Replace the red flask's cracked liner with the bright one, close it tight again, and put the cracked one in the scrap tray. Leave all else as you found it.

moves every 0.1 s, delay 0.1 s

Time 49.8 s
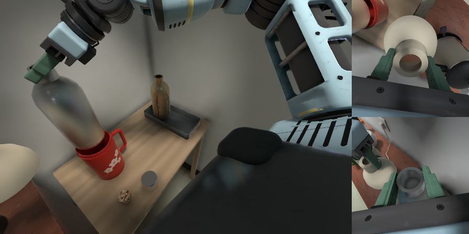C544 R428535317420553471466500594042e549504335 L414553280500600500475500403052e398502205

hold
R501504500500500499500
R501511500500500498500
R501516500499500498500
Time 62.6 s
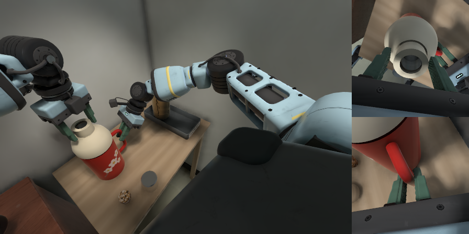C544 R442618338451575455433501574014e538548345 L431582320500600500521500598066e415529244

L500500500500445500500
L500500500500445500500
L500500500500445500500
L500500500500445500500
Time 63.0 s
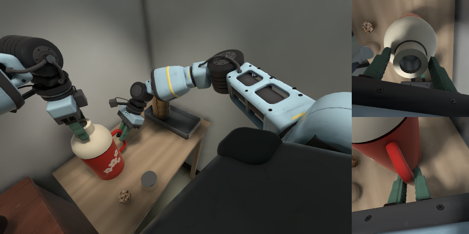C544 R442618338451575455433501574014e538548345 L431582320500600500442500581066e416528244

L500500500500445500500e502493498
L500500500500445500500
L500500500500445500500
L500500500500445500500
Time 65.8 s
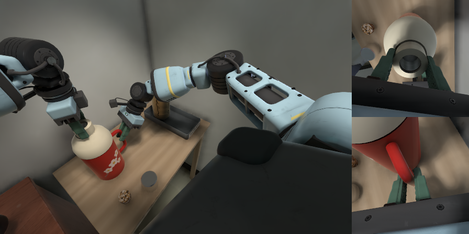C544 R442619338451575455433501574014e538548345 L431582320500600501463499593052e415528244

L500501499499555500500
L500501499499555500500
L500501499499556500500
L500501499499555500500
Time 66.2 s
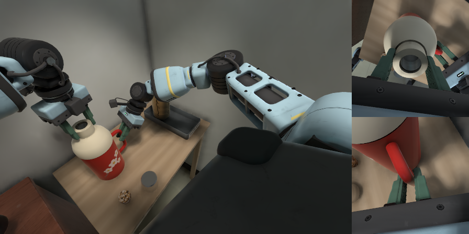C544 R442619338451575455433501574014e538548345 L431583320500600501545499589052e414531244

L500501499499554500500
L500501499499555500500
L500501499499552501500e501500501
L500501499499532501500
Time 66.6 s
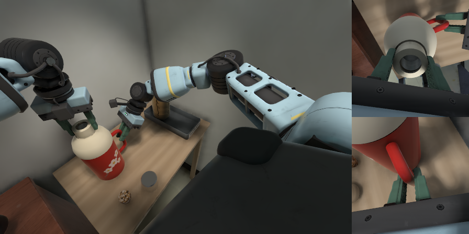C544 R442619338451575455433501574014e538548345 L431583320500600501596500528052e414532244

L500501500500511501500
hold
hold
L500501500500499501514
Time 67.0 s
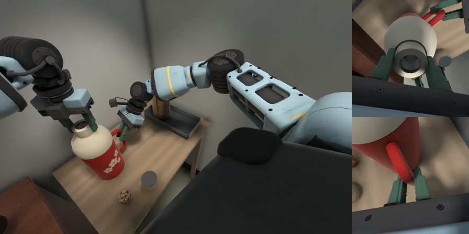C544 R442618338451575455433500574014e538548345 L432582320500600500600500510052e414532244

hold
L500500500500497500500
L500499500500494500500
L500499500500489500500
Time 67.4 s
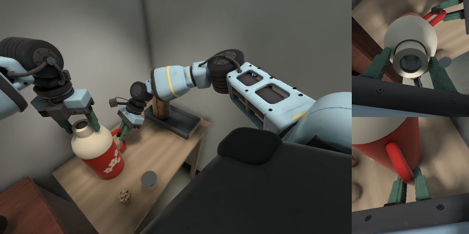C544 R442618338451575455433501574014e538548345 L431582320500600500599500513066e414532244

L500500500500482500500
L500500500500467500500
L500500500500452500500
L500500500500446500500
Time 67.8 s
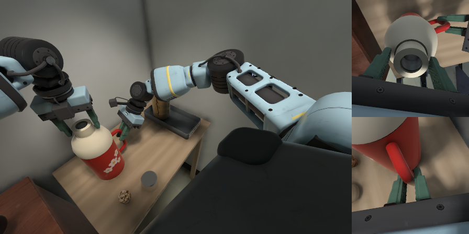C544 R442618338451575455433501574014e538548345 L431582320500600500586500550066e415531244

L500500500500445500500
L500500500500445500500
L500500500500445500500e501494499
L500500500500445500500
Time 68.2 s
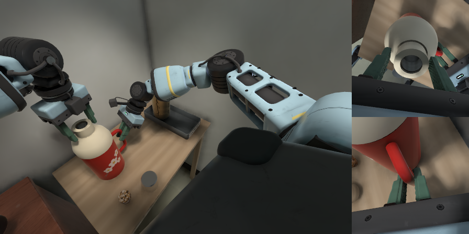C544 R442618338451575455433501574014e538548345 L431582320500600500521500598066e415530244

L500499500500445500500
L500500500500445500500
L500500500500445500500
L500500500500445500500
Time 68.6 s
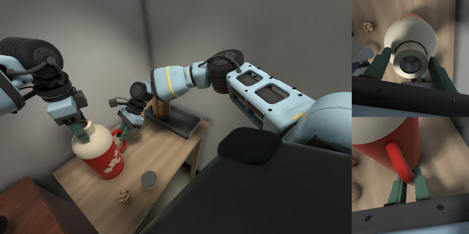C544 R442618338451575455433501574014e538548345 L431582320500600500442500581066e415528244

L500500500500445501500e503492499
L500500500500445501500
L501500500500445500500
L500499500500445500500
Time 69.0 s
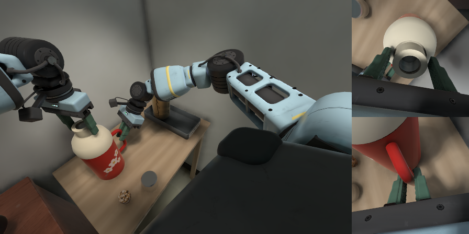C544 R442618338451575455433501574014e538548345 L431582320500600500401500511066e416526244

L500499500500445500500
L500500500500445500500
L500500500500446500500
L500500500500446501500e504491499
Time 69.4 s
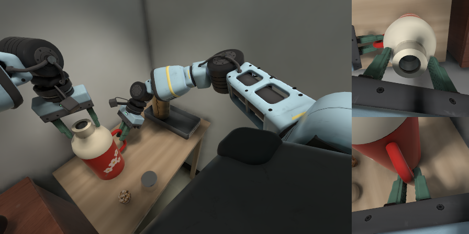C544 R442618338451575455433501574014e538548345 L431582320500600500425500434066e417524244

L500500499500449501474
L500500500500468500500
L500501500500490500500
L499500499500502500500
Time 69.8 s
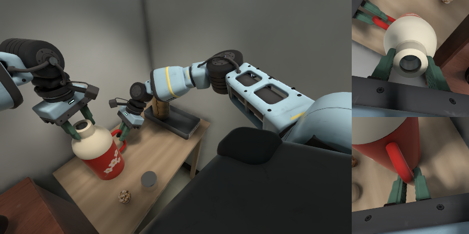C544 R442619338451575455433501574014e537548345 L431583320500600500474500403051e418522244

L499500499500506500500
L500500499500511500500
L500501500500518500500
L499501500500531500500
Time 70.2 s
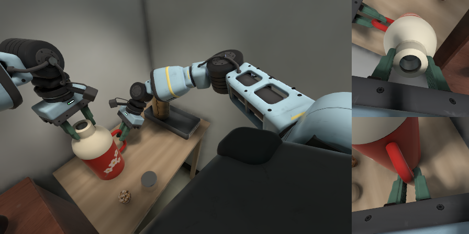C544 R442619338451575455433500574014e538548345 L431583320500600500463500407051e418522244

L499501499500542500500
L499501499500549500500
L500501499500554500500
L500501500500555500500
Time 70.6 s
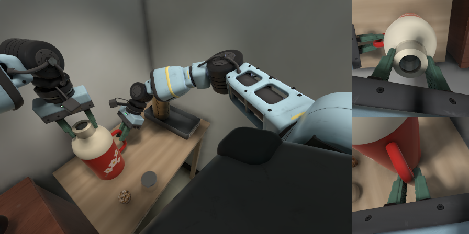C544 R442619338451575455433501574014e538548345 L431583320500600500414500449051e417524244

L500501500500555500500
L500501500500555500500
L500501499500556500500e498503500
L500502499499555500500
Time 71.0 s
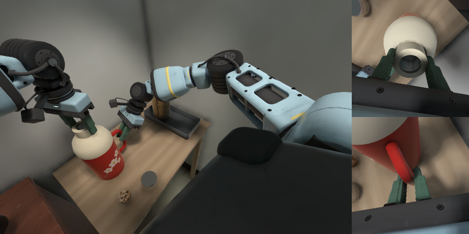C544 R442619338451575455433501574014e538548345 L431583320500600500404499529051e416527244

L500502499499555500500
L500502499499556500500
L500502499499555500500
L500502499499555500500
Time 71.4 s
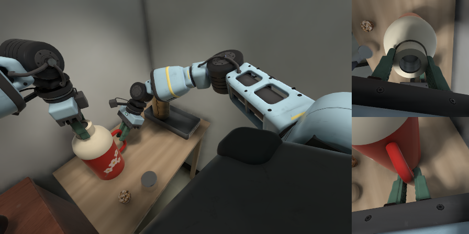C544 R442619338451575455433501574014e538548345 L431583320500600501458499591051e415529244

L500502499499555500500
L500502499499551500500
L500502499499547500500
L500502499499539500500
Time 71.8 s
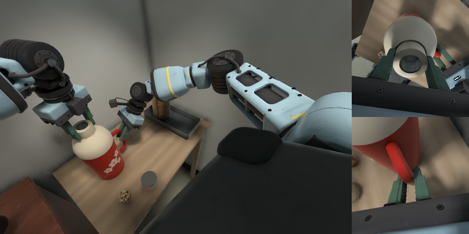C544 R442619338451575455433501574014e538548345 L431583320500600501535499594051e414531244

L500502499499531500500
L500502499499521500500
L500502499499514500500
L500502499499508501500
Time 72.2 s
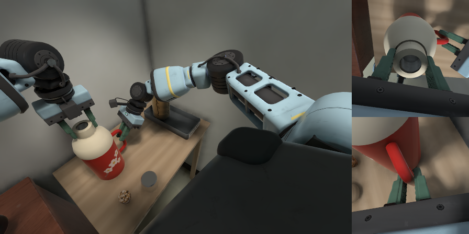C544 R442619338451575455433501574014e538548345 L431583320500600501569499572051e414532245

hold
hold
L500502499500510501500
L500502499500518501500
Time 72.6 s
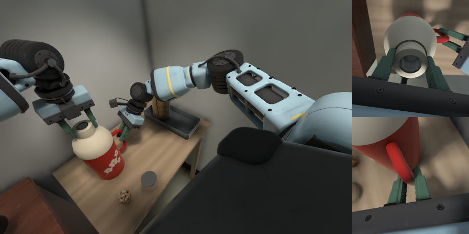C544 R442619338451575455433501574014e538548345 L431583320500600501573499568051e414532245

L500502499499521501500e501499500
L499502499499521500500
L500502499499517501500
L500502499500512501500
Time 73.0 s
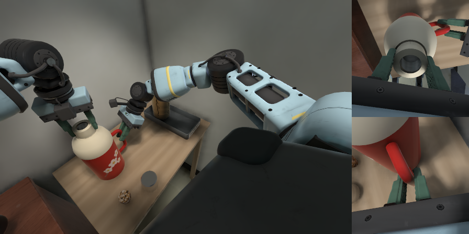C544 R442618338451575456433501575014e538548345 L431583320500600500589500545051e414532245

hold
hold
L500500500500500500500
hold
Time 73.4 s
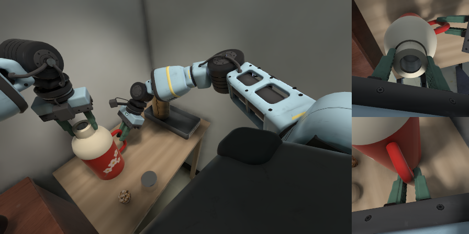C544 R442618338451575456433501574014e538548345 L431583320500600501591500541051e414532245

hold
L500500500
L500500500500500500500
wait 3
L500500500500500500515
